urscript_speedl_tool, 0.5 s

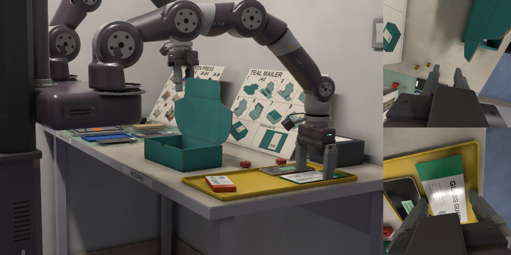R 331 329 1389, -1 100 2, 50 2 -87, 94. L -22 143 1787, 6 99 -9, -80 -1 -60, 34. Base. Camera 352, 0 15 99, 100 -1 0

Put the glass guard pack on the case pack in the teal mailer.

speedl(in_tool([0.000, -0.007, -0.018, 0.00, 0.00, 0.00]), a=5) # right
rq_move(0) # right
speedl(in_tool([0.000, -0.001, 0.000, 0.00, 0.00, 0.00]), a=5) # left
rq_move(162) # left
set_base([0.000, 0.000, 0.000])
